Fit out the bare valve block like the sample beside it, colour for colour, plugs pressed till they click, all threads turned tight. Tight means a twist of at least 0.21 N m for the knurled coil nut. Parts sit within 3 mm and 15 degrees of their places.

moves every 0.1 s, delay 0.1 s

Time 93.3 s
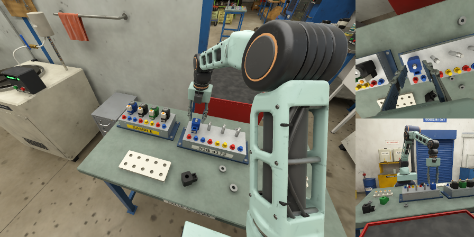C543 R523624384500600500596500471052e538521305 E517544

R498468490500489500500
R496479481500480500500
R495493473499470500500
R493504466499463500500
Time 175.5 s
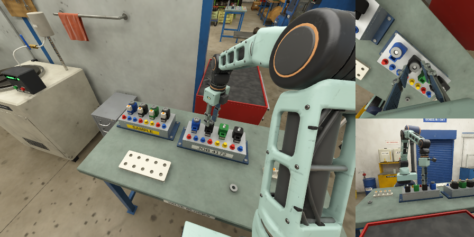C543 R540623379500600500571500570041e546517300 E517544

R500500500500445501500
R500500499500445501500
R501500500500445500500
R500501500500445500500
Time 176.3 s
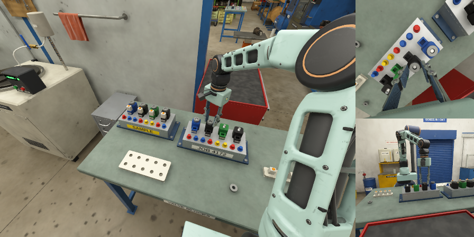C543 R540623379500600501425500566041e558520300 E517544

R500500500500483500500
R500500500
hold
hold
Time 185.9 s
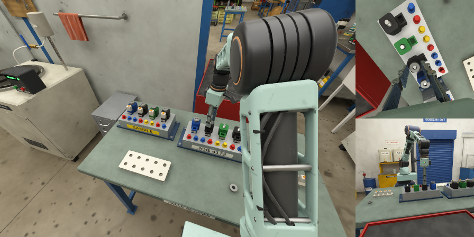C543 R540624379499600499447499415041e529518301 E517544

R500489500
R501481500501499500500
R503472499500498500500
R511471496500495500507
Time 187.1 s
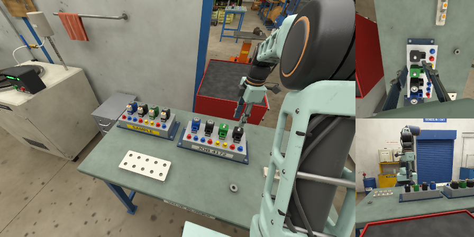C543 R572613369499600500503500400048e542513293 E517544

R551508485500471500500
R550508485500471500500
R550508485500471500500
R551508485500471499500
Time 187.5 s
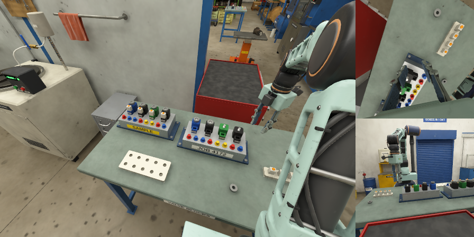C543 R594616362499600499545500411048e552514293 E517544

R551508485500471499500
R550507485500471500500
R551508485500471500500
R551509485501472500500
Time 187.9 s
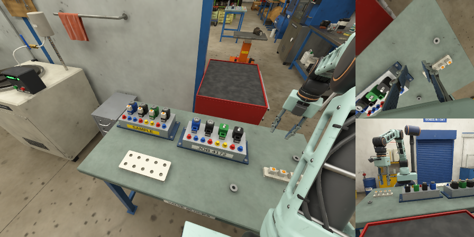C543 R616620356500600499578500438048e563517294 E517544

R550510485501471500500
R546515486501471499500
R540522488500472499500
R531530491500474499500
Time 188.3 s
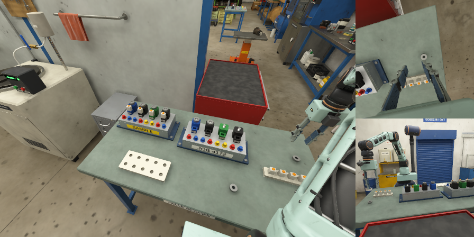C543 R635624350500600500596500471048e576523294 E517544

R521537494500477500500
R511538497500481499500
R505535498501486499500
R500527500501492499500
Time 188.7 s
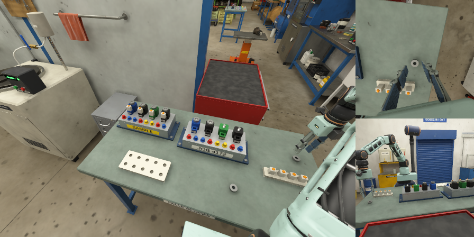C543 R645641347500600500600500508048e586530295 E517544

R500517500500497500500
R499509500500499500500
hold
hold
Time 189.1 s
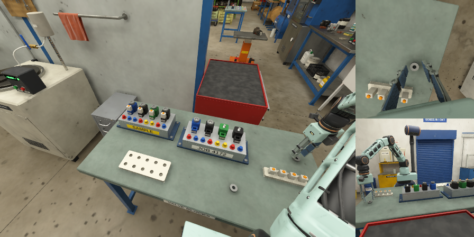C543 R645648347500600500599500514048e589533296 E517544

hold
hold
hold
R499502497
R498504495
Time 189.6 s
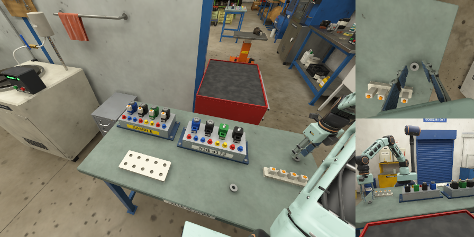C543 R645648347500600501599500513048e589533296 E517544

R499508496
R500512498
R500512499
R500508500500500500472
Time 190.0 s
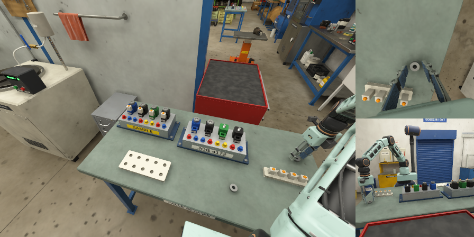C543 R644652345500600500599500513048e589534296 E517544

R500503500
hold
R500500500
hold
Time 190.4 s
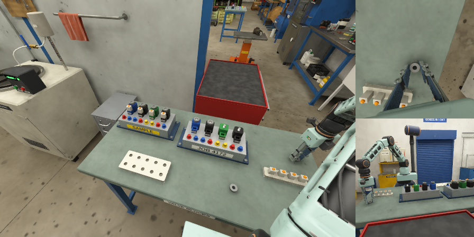C543 R644653345500600501599500513031e590535297 E517544

hold
R500499500
R500493500
R499485500500499500500
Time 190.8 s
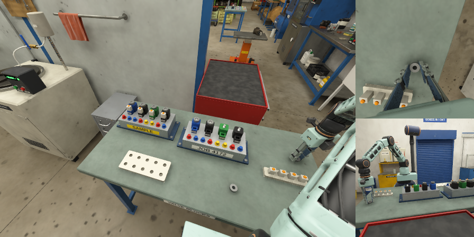C543 R644653345500600500599500513030e590535296 E517544

R495473502500495500500
R489464504500490500500
R477462507500482500500
R466468510499476500500
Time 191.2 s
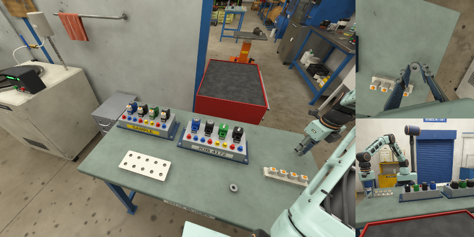C543 R641640346501600501597499525030e586529293 E517544

R459474514499469500500
R455479515499464501500
R454481515500462501500
R453481515500462501500
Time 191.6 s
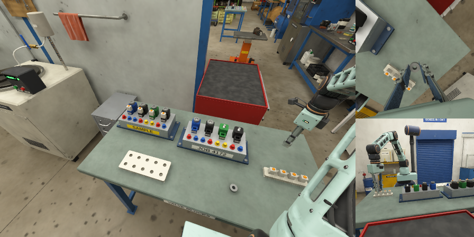C543 R623629352501600500574499567030e577521289 E517544

R452481516500462501500
R453481515500462501500
R454481515500462501500
R454481515500462501500
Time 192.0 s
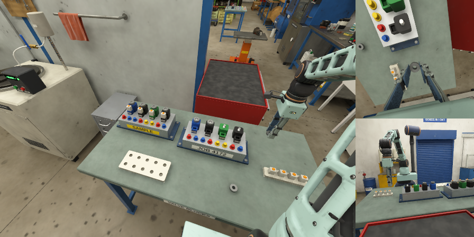C543 R602621359501600501525499597030e570515286 E517544

R453481516500462501500
R454481515500462500500
R454481515500462500500
R454481515500462501500
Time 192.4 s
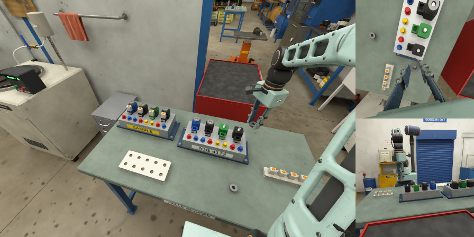C543 R582612366501600501467499594030e565513285 E517544

R459485513500463501500
R462490512500462501500
R467502511500466500500
R471513510500471500500
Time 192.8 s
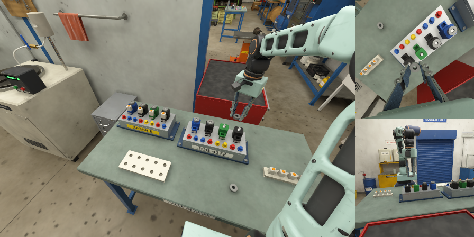C543 R564607372500600500421500562030e562513287 E517544

R480523507500479501500
R490527503500486501500
R497522501500493500500
R499512500
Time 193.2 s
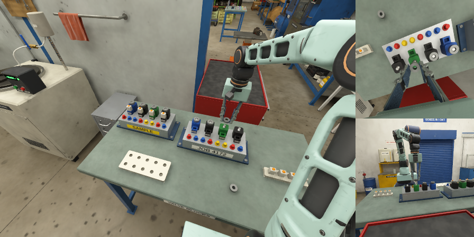C543 R557616374500600500407500537030e563516292 E517544

R500505500
hold
hold
R500500500
hold
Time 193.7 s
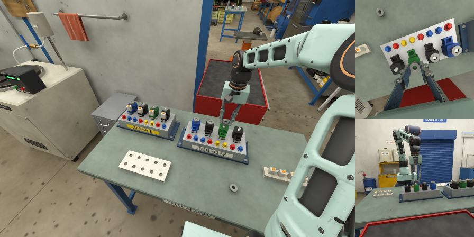C543 R557618374500600500407500537030e564517293 E517544

hold
R500505499
R500509498
R500510499
R500509499500503500500
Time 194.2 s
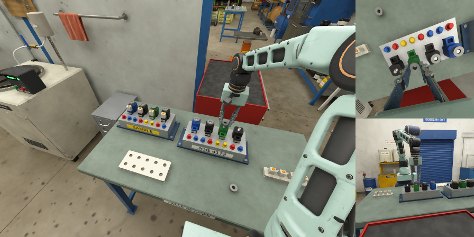C543 R557621374500600500407500537030e564517294 E517544

R500507500500523500500
R500503500500544500500
R500503500500554499500
R500503500500557499500
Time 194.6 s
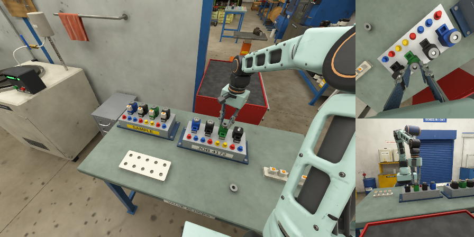C543 R557622374500600500424500564030e562517295 E517544

R500502500500556499500
R500502500500555500500
R500502500500556500500
R500502500499557499500
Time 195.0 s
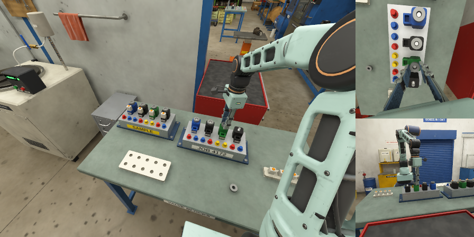C543 R557622374500600501507499600030e556516295 E517544

R500502500499556499500
R500502500500556500500
R500502500500556500500
R500502500500556499500
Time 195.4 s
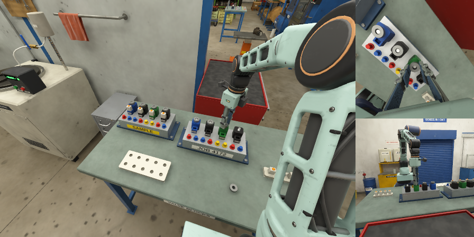C543 R557623374500600500579500561030e551515295 E517544

R500502500500556499500
R500501500500556500500
R500501500500556500500
R500501500500555499500
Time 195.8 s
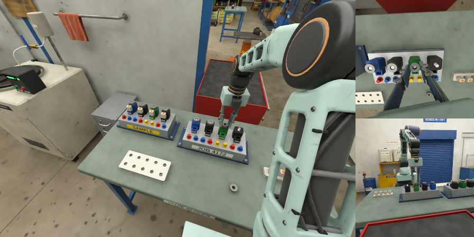C543 R557623374500600500598500482030e547515296 E517544

R500501500500555500500
R500501501500555500500
R499501501499556500500
R499501501500555499500
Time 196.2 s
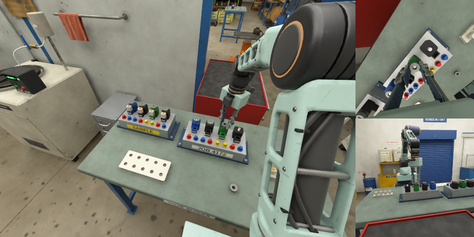C543 R557623374499600500553500415030e542515297 E517544

R499500501500556499500
R499500501500555500500
R499500501500555500500
R499500501500555500500
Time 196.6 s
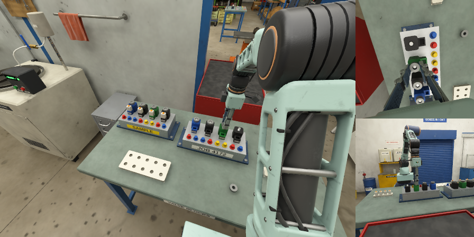C543 R557623374500600500482500402030e537515298 E517544

R499500501500555500500
R499500501500553499500
R499499501500546499500
R499499501501534500500
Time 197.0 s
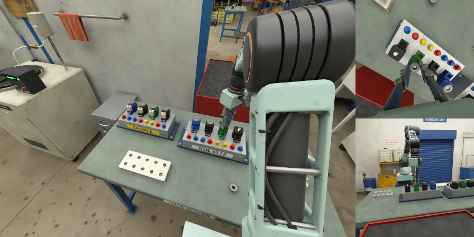C543 R557623374500600500411500454030e532516299 E517544

R499499501501519500500
hold
hold
hold
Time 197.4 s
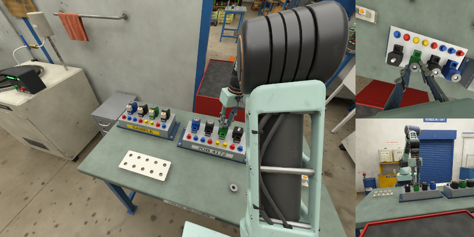C543 R557623373500600500403500477030e530517299 E517544

R499499501500499500511
hold
R500500500
hold
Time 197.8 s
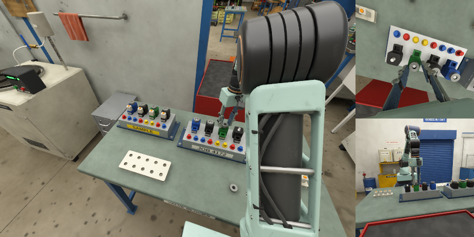C543 R557623374500600500403500476041e530517299 E517544

R500501500500488500500
R500501500500466500500
R501500500500451500500
R501500500500446500500
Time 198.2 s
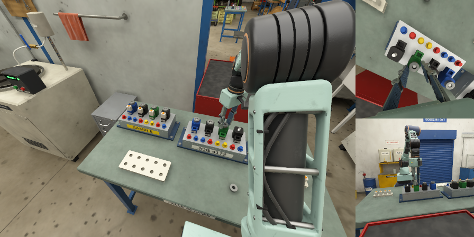C543 R557623374500600500416500445041e532516299 E517544

R500500500500446500500
R500500500500446501500
R500500499500445501500
R500500500500447500500
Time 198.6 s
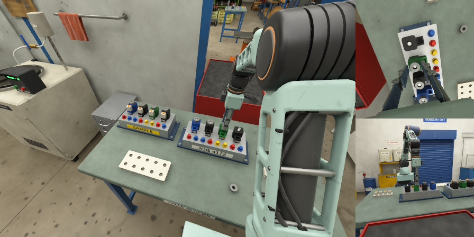C543 R557623374500600500483500401041e537515298 E517544

R500500500500446500500
R500500500499446501500
R500500500499445501500
R500500500500445500500
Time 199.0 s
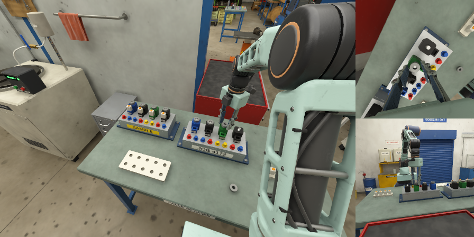C543 R557623374500600500561500420041e542515297 E517544

R500500500500445500500
R500500499500445501500
R500501500500445501500
R500500500500447500500
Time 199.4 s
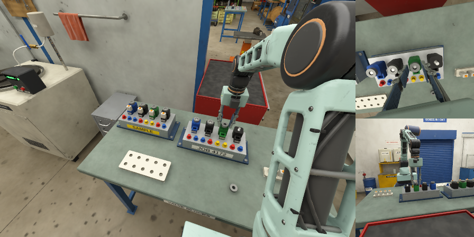C543 R557623374500600500600500490041e546515296 E517544

R500500500500445500500
R500500500500446501500e507501499
R500501500500445501500
R500500500500446500500
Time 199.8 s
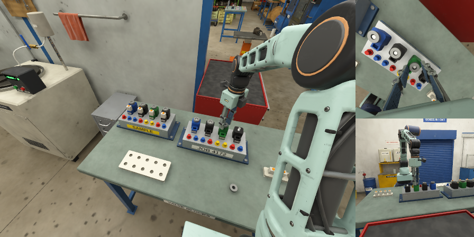C543 R557623374500600500575500567041e550515296 E517544

R501500500500445500500
R500500500500445500500
R500500500500447501500
R500500500500445501500
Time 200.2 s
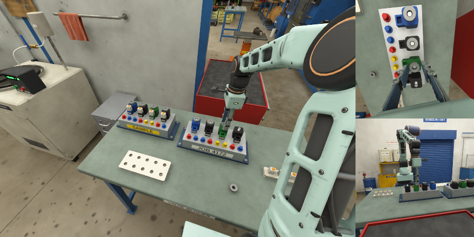C543 R557623374500600500502500600041e555515295 E517544

R500501500500446500500
R500501500500445500500
R500500500500453501500
R501499500500467501500
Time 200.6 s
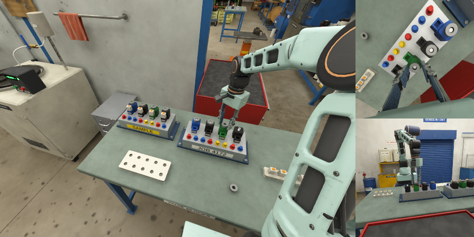C543 R557623374500600500429500570041e560517295 E517544

R500500500500482500485
R499501500500493500500
hold
hold
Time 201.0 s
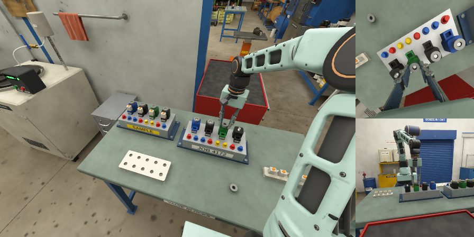C543 R557623374500600500414500552030e562517294 E517544

hold
hold
R500500500500513500495
R500500500500534500500
R500500500500549499500
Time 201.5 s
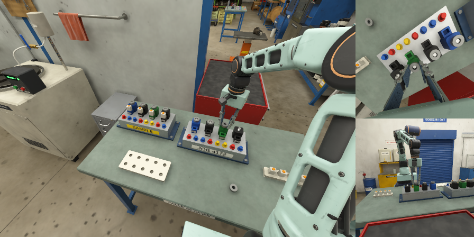C543 R557623374500600500423500564030e562517294 E517544

R500500500500553499500
R500500500500556499500
R500500500500556499500
R500499500500554499500
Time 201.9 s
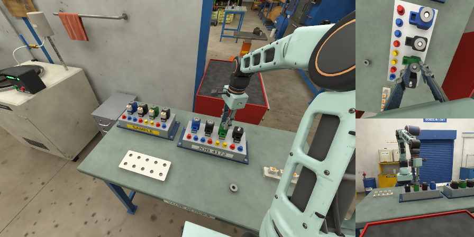C543 R557623374500600500493500600030e557516295 E517544

R500499500500554500500
R500499500500554500500
R500499500500554499500
R500499500500555499500
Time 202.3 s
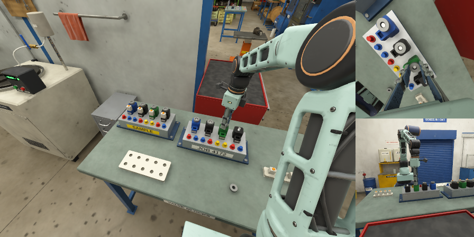C543 R557623374500600500569500573030e552515295 E517544

R500499501500554500500
R500499501500554500500
R500499501500555499500
R500499501500555499500
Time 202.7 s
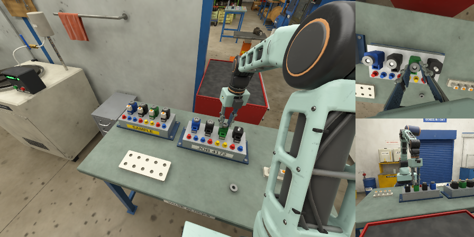C543 R557623374500600499600500500030e547515296 E517544

R500499500500555499500
R500498500500556499500
R499498500501554500500
R499498500501555500500
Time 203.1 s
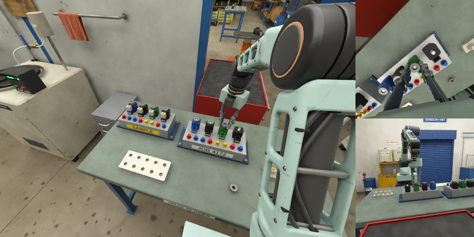C543 R557623373500600499568500426030e543515297 E517544

R500498501500555499500
R500498501500555499500
R500498501500555499500
R500498501500555500500
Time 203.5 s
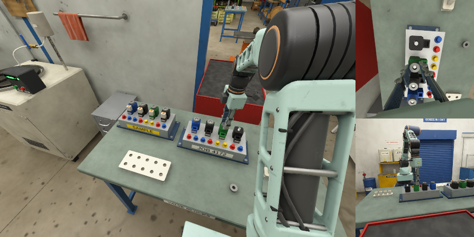C543 R557623373500600500492500400029e538515297 E517544

R500498501501554500500
R499498501501554499500
R499498501500555499500
R499498501500547499500
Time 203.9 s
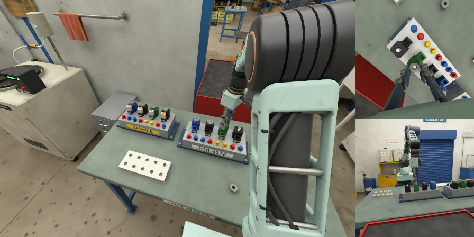C543 R557624374500600500421500439029e533516298 E517544

R499498501501531500500
R499498501501518500500
hold
R499498501500502500500
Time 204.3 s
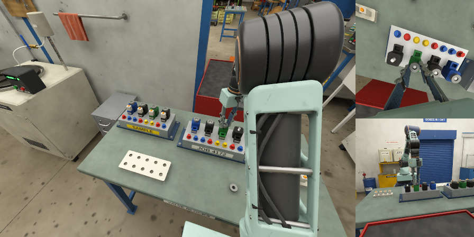C543 R557624374500600500403500476029e529517299 E517544

hold
hold
R499498501501499500512
hold
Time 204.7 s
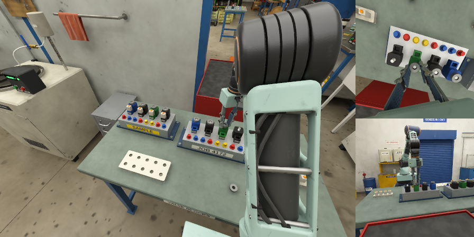C543 R557624373500600500403500477029e529517299 E517544

R500499500500499500500
hold
R500501499499487500500
R500500499500466500500
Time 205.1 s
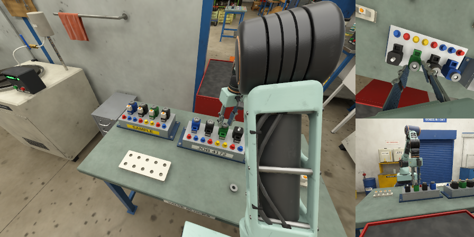C543 R557623374500600500403500476041e529517299 E517544

R500500500500451500500
R501500500500447500500
R500500500500445501500
R500500499499444501500
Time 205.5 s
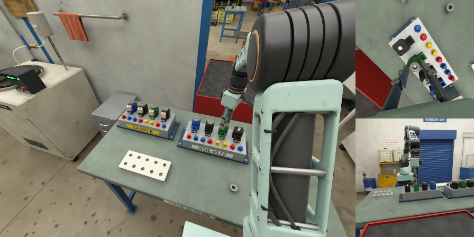C543 R557623374500600500444500417041e534516298 E517544

R500501499500445500500
R500501500500447500500
R500500500500446500500
R501500500500446501500
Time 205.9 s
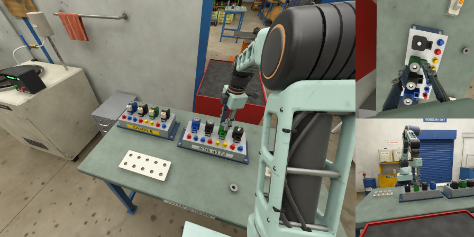C543 R557623374500600500524500403041e539515297 E517544

R500500500499446501500
R500500500500446500500
R500500500500446500500
R500500499500445500500
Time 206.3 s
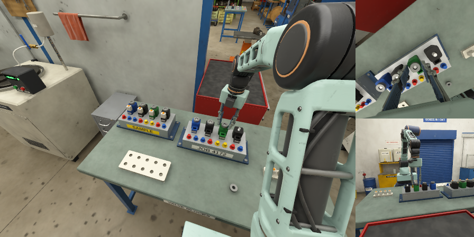C543 R557623374500600500588500452041e544515297 E517544

R500500500500446501500
R500500500500446501500
R501500500500446500500
R500500500500446500500
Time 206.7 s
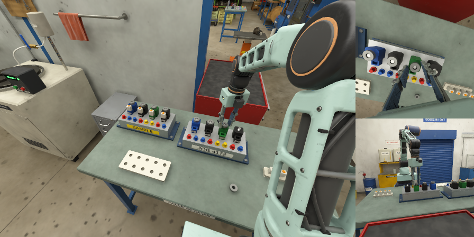C543 R557623374500600500598500522041e548515296 E517544

R500500500500445500500
R500500500500446500500
R500500500500446500500
R500501500499445501500
